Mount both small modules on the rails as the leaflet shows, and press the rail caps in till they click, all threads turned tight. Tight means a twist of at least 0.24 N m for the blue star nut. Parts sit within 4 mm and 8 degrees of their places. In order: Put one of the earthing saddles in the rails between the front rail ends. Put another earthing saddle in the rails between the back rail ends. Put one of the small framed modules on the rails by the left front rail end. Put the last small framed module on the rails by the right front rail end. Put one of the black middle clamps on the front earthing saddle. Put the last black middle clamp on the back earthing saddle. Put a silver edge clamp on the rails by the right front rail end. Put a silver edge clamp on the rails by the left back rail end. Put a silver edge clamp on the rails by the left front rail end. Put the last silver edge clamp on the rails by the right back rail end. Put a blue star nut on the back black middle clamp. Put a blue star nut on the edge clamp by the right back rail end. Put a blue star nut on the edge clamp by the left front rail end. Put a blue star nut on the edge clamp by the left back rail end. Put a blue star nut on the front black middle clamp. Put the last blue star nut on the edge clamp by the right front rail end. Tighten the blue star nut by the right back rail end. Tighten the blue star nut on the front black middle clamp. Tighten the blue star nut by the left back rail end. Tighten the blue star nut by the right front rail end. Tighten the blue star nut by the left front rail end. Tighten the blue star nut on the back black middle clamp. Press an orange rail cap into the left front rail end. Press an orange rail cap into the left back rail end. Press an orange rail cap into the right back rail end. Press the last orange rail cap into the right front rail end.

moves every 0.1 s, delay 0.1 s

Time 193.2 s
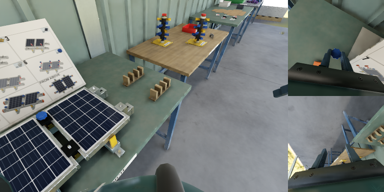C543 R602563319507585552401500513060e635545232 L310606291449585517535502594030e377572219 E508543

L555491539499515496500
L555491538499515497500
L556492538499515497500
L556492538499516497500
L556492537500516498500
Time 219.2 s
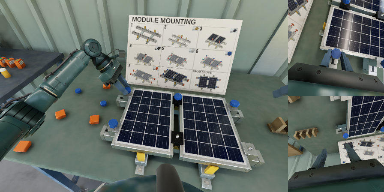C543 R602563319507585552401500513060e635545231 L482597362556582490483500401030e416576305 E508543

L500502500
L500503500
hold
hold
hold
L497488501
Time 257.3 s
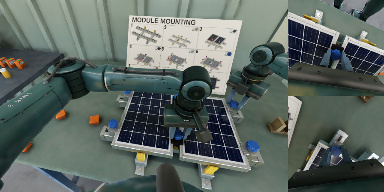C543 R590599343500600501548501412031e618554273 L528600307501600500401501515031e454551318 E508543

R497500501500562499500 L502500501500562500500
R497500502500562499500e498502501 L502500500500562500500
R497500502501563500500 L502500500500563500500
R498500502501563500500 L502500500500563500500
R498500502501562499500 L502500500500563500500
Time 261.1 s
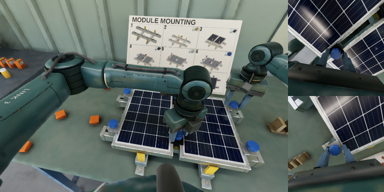C543 R590599343499600500407499536041e616559274 L529600307501600500585499552041e454547319 E508543

R501500500500438501500e503493499 L500500500500438500500e501502500
R500500500500438501500 L500500500500438500500
R500500500499439500500 L500500500500438500500
R500500500499439500500 L500500500500439500500
R500500500499438501500 L500500500500438500500
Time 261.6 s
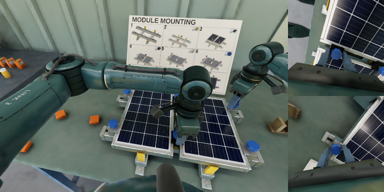C543 R590599343499600500426500433041e617556273 L529600307501600500491500600041e454549319 E508543

R500500500500438501500 L500500500500438500500e499502500
R500500500500438501500 L500500500500438500500
R500500500500439501500e502492500 L500500500500439500500
R500500500499439501500 L500500500500439500500
R500500500499438501500 L500500500500438500500
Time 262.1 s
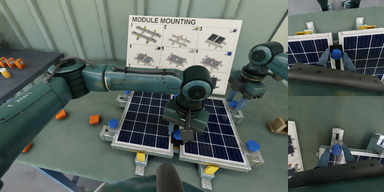C543 R590599343499600500527501404041e617554273 L529600307501600500407501537041e454551318 E508543

R500500500500438501500 L500500500500438500500
R500500500500438501500 L500500500500439500500
R500500500500439501500 L500500499500439500500e500505499
R500500500499443501460 L500500500500442500460
R500500500500463500500 L500500500500463500500
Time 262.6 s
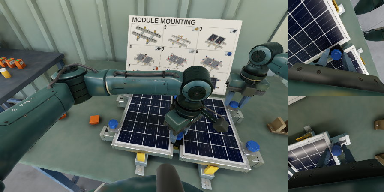C543 R590599343499600500598501481041e618553273 L529600307501600500425500434041e455555318 E508543

R500500500500485500500 L500501500500485500500
hold
R499500500500504500500 L500501500500504500500
R499500500500525500500 L500501500500525500500
R499500500500547500500 L500501500500548500500
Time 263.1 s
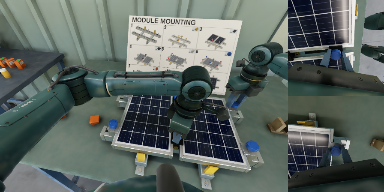C543 R590599343500600500599500512031e618552273 L529600307501600500450500414032e455556317 E508543

R499500500501559499500e500501500 L500501500500560500500e499491502
R499500500501562499500 L501501500500562500500
R498500500501563499500 L501501500500563500500
R498500500500563499500 L501501500500563500500
R497500501500562499500 L501500500500563500500
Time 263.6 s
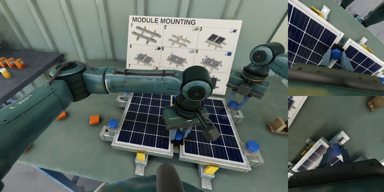C543 R590599343499600501566501425031e618554273 L528600307500600500400500493032e454553318 E508543

R498500501500562499500e498501502 L501500500500563500500
R498500501500562499500 L501500500500563500500
R498500502500563498500 L502500500499563500500
R497500502500563498500 L502500500499563500500e501492501
R497500502500562499500 L502500500500563500500
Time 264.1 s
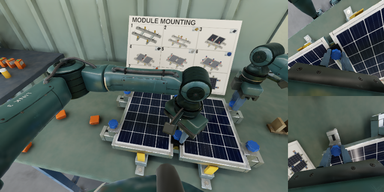C543 R590599343499600500463500407030e617556273 L528600307500600500449500586032e454551318 E508543

R497500503501562499500e498501502 L502500500500563499500
R498499503501562499500 L502500499500562500500
R498499503502563499500 L502500499499563500500
R498499503502563499500 L502500499499563500500
R498499504502563498500 L502500499499563500500
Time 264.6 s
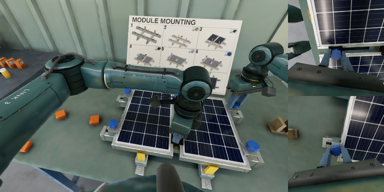C543 R590599342499600499400499492030e617557273 L528600307500600500554500584032e454548319 E508543

R499499504502562497500 L502500499499563500500e502496500
R499499503502562497500 L502500499499563500500
R499499503502563497500 L501500499499563500500
R499499503501563497500e497504502 L501500499499563500500
R499499503501562498500 L501500499499563500500
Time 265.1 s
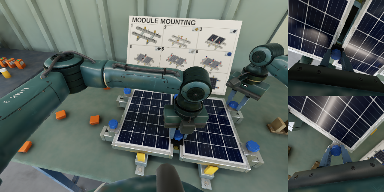C543 R590600342498600500448499585030e615561273 L529600307501600501599499490032e454547319 E508543

R499499503501562498500 L501500499499563501500e503495500
R499499502501563498500 L501500499500563501500
R499498502500563498500 L500500499500563500500
R499498502500559498500e496503503 L500499499500559500500
R499498502500538499500 L500499499500538500500
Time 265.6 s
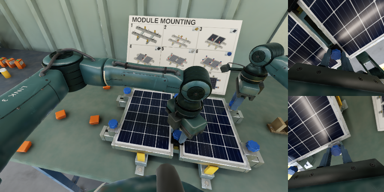C543 R590600343499600500553501585030e614564274 L529600307501600500535500406032e454545319 E508543

R499498502500516499500 L500499500500515500500
hold
hold
R500500500500500500500
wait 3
R499499501500476500511 L500499500500477500510
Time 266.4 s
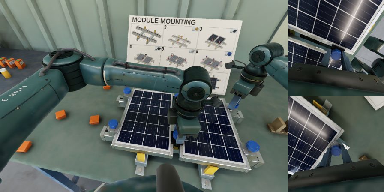C543 R590600343499600500578501563030e614564274 L529600307501600500502500400032e454545319 E508543

R499499501500452500500 L500499500500454500500
R499498501500440500500 L500500500500443500500
R500500501499439501500 L500501500500442500500
R500500500499439501500 L500500500500442500500e500501500
R501500500499439501500 L500500500500443500500
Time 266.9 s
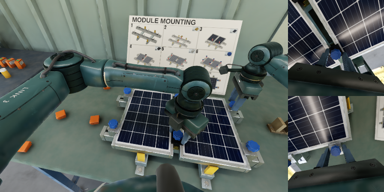C543 R590599343500600500513500599041e614562274 L529600307501600500568499427042e454547319 E508543

R500500500500439501500e504491499 L500500500500443500500
R500500500499439501500 L500500500500442500500
R500500500499439501500 L500500500500442500500
R500500500499439501500 L500500499500443500500e500501500
R501500500500439501500 L500500500500443500500
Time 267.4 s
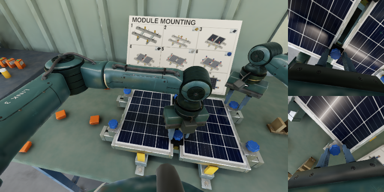C543 R590599343500600500418500557041e616559274 L529600307501600500598499521042e454548319 E508543

R500500499500439501500 L500500500500442500500
R500500499499439501500 L500501500500442500500
R500500500499439501500e502493500 L500500500500443500500e502502499
R501500500500439501500 L500500500500443500500
R500500500500440501500 L500500500500442500500
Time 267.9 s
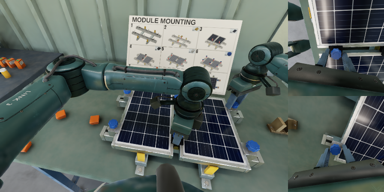C543 R590599343499600500412499453041e616557273 L529600307501600500532499595042e454549318 E508543

R500500500499439500500 L500500500499442500500
R500500501499443500460 L500500500500446500460
R500500500500463501500 L500500500500465500460e500500500
L500500499500486500464
R501499502501498500500
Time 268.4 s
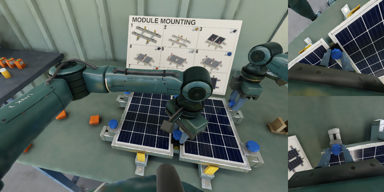C543 R590599343499600499489499401032e617555273 L529600307501600500445500583031e454552318 E508543

R501500502500504499500 L500500499500504500500
R501500502501524499500 L500500499500522500500
R501499502501546499500e500500500 L500500499499541500500
R501499502501557499500 L500500499499551500500
R501499501501560499500 L500500499500553500500
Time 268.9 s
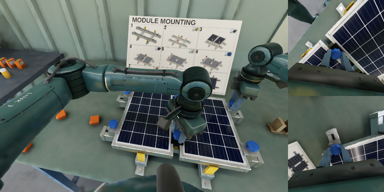C543 R589599343499600500461499408031e617556273 L529600307501600500468500595030e454551318 E508543

R500499501501560499500 L500500499500553500500
R500499500501560499500 L500500500500553500500
R500499500501559499500 L500500500500552500500
R499499500500559499500e499501501 L500500500500552501500
R499499500500559499500 L500500500500552501500
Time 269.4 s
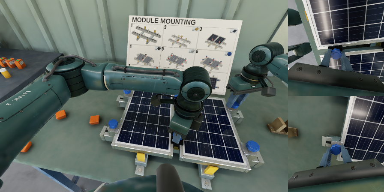C543 R590599343499600500401499490030e616558273 L529600307501600500558499581030e454549318 E508543

R498499500500558499500 L500499500500552500500e500492501
R498499500500558499500 L501499500500552500500
R497499500500556499500 L501499500500550501500
R497499500500543499500 L501499501500540500500
R497499501500529499500 L501499501500529500500
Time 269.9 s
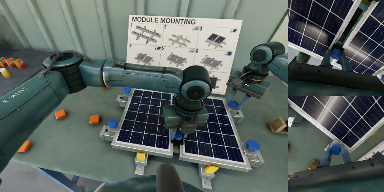C543 R590599343499600500441499581030e616560273 L528600307501600500600499503030e454546319 E508543

R496499501500522500500 L501499501500522500500
R496499501500520500500e499498501 L501499501500521500500
R496499501500519500500 L501499501500521500500
R496499502500519500500 L502499501500521500500
R496499502500520500500 L502499501500520500500
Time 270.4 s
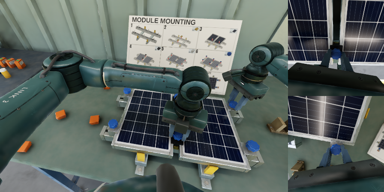C543 R590599343500600500482500598030e615561273 L528600307501600500592499460030e453546319 E508543

R496499502501520500500 L502499501500520500500
R496499502501520500500 L502499500500521500500
R496499502501519500500 L502499500500521500500
R496499503501519500500 L502499500500521500500
R496499503501519500500 L502499500500520500500
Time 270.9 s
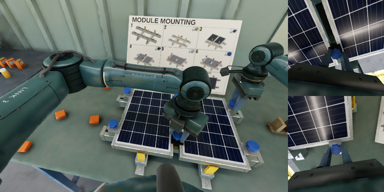C543 R591599342500600499518501598030e615562274 L528600307501600500571499430030e454546319 E508543

R496499503501515500500 L502499500500516500500
R496499503501510500500 L502499500500511500500
R496499503501508500500 L502499500500508500500
R496499503502508500500 L502499500500508500500
R500500500500498500500 L500500500500499500500
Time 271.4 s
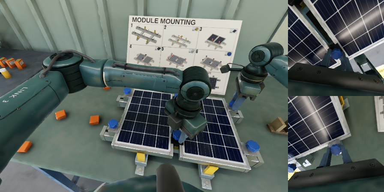C543 R591599342500600499540501592030e614563274 L528600307501600500552499415030e454546319 E508543

hold
hold
hold
hold
L500500500500502500500
L500500500500506500500
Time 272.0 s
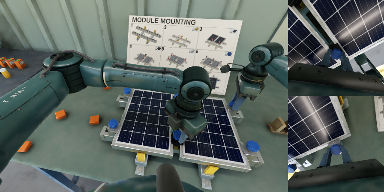C543 R591599342500600499540501592030e614563274 L528600307501600500552499415030e454546319 E508543

L500500500500510500500
L500500500500511500500
L500500500500508500500
L500500500500506500500
L500500500500505500500
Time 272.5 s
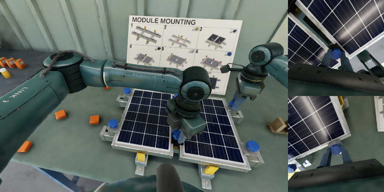C543 R591599342500600499540501592030e614563274 L528600307501600500542499409030e454546319 E508543

L500500500500504500500
L500500500500504500500
R500500500500500500500 L500500500500500500500
hold
hold
hold
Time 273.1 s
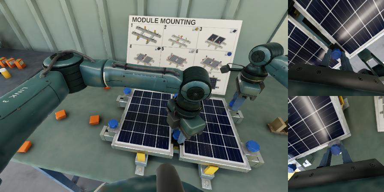C543 R591599342500600499540501592030e614563274 L528600307500600500538500408030e454546319 E508543

hold
L500500500500499500511
hold
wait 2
L500500500500498500500
L500500500500482500500
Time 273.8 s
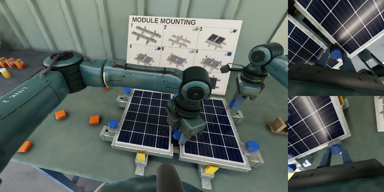C543 R591599342500600499540501592030e614563274 L528600307500600500539500408041e454546319 E508543

L500500500500461500500
L500500500500447500500
L500500500500444500500
L500500500500444500500e500500500
L500500500500444500500
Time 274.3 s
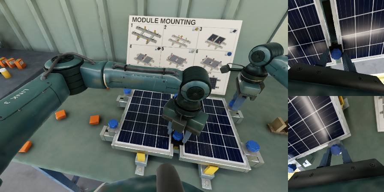C543 R591599342500600499540501592030e614563274 L528600307501600499588499452041e454548319 E508543

L500500500500443500500
L500500500500445500460
L500500500500462501500
L500500500500483501500
hold
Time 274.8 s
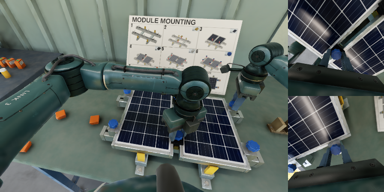C543 R591599342500600499540501592030e614563274 L528600307501600499591499540030e454549319 E508543

L499500500500500500500
L499500500500503500500
L499500500500507500500
L499500500500510500500
L499500500500511500500
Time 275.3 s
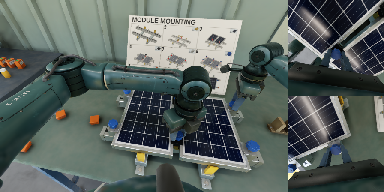C543 R591599342500600499539501592030e614563274 L528600307501600500592500539030e454549319 E508543

L500500500500500500500
hold
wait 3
L500500500500500500500
L500500500500504500500
L500500500500509500500
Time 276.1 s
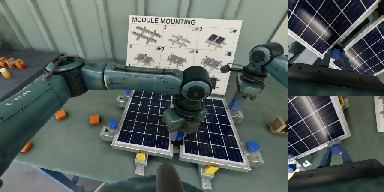C543 R591599342500600499539501592030e614563274 L528600307501600499593500537030e454549318 E508543

L500500500500513500500
L500500500500514500500
L500500500500496500500
hold
hold
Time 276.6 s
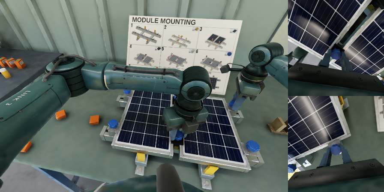C543 R591599342500600499539501592030e614563274 L528600307501600499596500527030e454549318 E508543

L500500500500499500500
hold
R500500500500500500516 L500500500500499500516
hold
hold
hold
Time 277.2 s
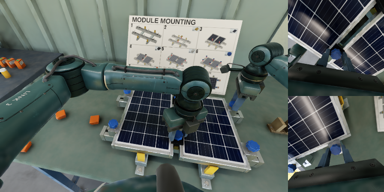C543 R591599342500600499539500592040e614563274 L528600307501600499595499532043e454549318 E508543

hold
hold
R499489495500498500500e505492498 L495489506500499500500
R498479490500493500500e510483495 L489478513500495500500
R498478487500480500500e514477491 L483476520500481500500
R498485486499465501500e512482491 L479482524500466500500
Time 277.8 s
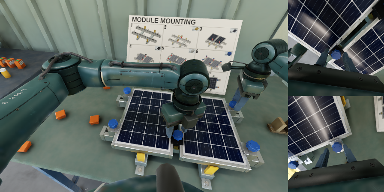C543 R590595340501600500536500593046e616560273 L526596309501600499594499535046e451547319 E508543

R498490485499452502500e511483491 L478488526500453501500
R498491484498444502500e511484489 L479491525500446501500
R498492483499441501500 L480493523500443501500
R498494484499440501500 L481495522500441500500
R497496485499440502500 L482496521500441500500e484497499
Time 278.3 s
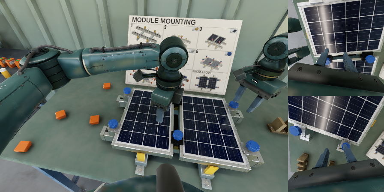C543 R589589332501600500453501588046e622551267 L516589322500600499538500592046e441544319 E508543

R498497485498441502500 L483497519500441501500e486496499
R498497486499441501500 L484497519501441501500e489496499
R498497487499440501500 L484498519501441501500
R498497487499440501500 L484498519500441500500
R498498487499440501500 L484499518500441500500
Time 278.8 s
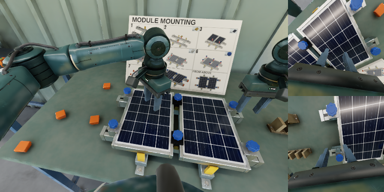C543 R588587325500600500400500501046e626550262 L507587332500600500438500578046e433543319 E508543

R498498487499440501500 L484499519500441501500
R497498487499440502500 L485499519501441501500e490499498
R497499487499440501500 L484500519501441501500e490497498
R497499487499440501500 L483500520501441500500e490498498
R496499487499440501500 L483500520501441500500e491499498
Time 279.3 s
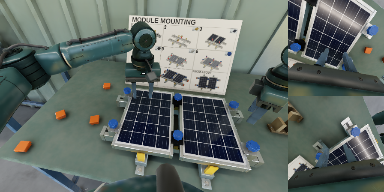C543 R587586318500600500452500412046e628549257 L498587342500600500401500484046e428544318 E508543

R497499487499440501500 L482500521501441500500
R496499487499440501500e505496490 L482501522500442500500
R496500485499440501500 L481502523500443500500
R496500485499440501500 L482504522501450501500
R496501484499441501500 L483505520501459501500
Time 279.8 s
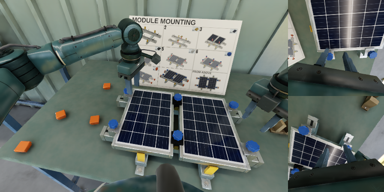C543 R585586311500600500555500416046e630548253 L489587354501600499466500406046e424544317 E508543

R496502483499441501500 L486507517501470500500
R496503482499442501500 L488509513500480500500
R496504483499449501500 L493507508500490500500
R497505485499457502500
R498507488500469501500 L500500500
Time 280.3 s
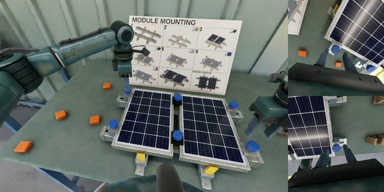C543 R583587302501600500600499503046e632548247 L482591361500600499514499401046e423546316 E508543

R498508491500479501500
R499506496500490500500
hold
R500500500
hold
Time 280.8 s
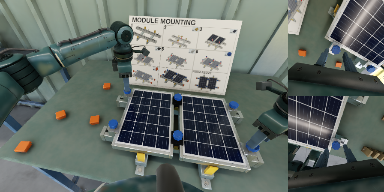C543 R582590298500600500593500536046e633549244 L482591361500600500514500401046e423546316 E508543

R500500500 L500501500500501500500
R500504500500504500500 L500503500500506500500
R500509501500509500500 L500507500500513500500
R500513501500512500500 L501511500500520500500e500502500
R500515501500513500500e500501499 L501514500500523500500e498502499
R500516500500509500500 L500515500500516500500
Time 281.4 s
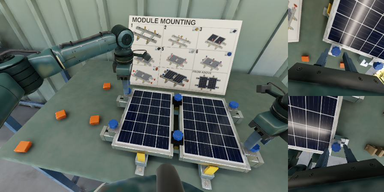C543 R582594298500600500597500524046e633549244 L483594361500600500493500400046e423547316 E508543

R500514500500503500460 L500516500500508500460
R500509500500500500460 L500511500500502500460
R500503500500500500460 L500505500500500500460
R500500500500500500467 L500500500500500500464
hold
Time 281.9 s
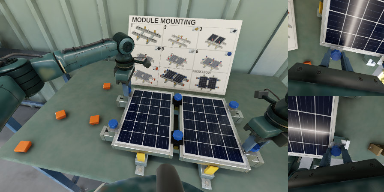C543 R582599299500600500598500518030e633550243 L482599361500600500482500402030e423549316 E508543

hold
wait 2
R499500500500523500500 L500500501500522500500
R499500500500546500500 L500500501500545500500
R499500500500557499500 L500500501500556499500
R499500499500558499500 L500500501500556499500e498495500
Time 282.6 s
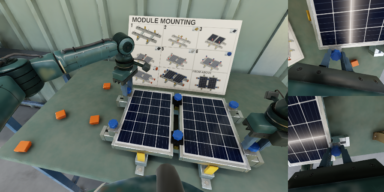C543 R582599299499600500597501477030e633550243 L482599361500600500445500417030e423549316 E508543

R499500500500559498500 L500500501499557500500
R498500500500559498500 L500500501499557500500
R498500500500559498500e499499503 L500500501499557500500
R498500500500558498500 L501500501499557500500
R498500500500558498500 L501500501499557500500
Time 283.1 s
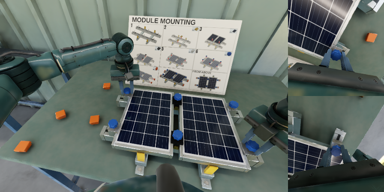C543 R582599299499600500529501404030e633551243 L482599361500600501400500502030e422548316 E508543

R498500500499558498500 L501500502499557500500e502496501
R498500501499558499500 L501500501499557501500
R498500501500558499500 L501500501499557501500
R498500501500559499500 L502500501499557501500
R498500501500559498500 L502500501499558501500e503496501
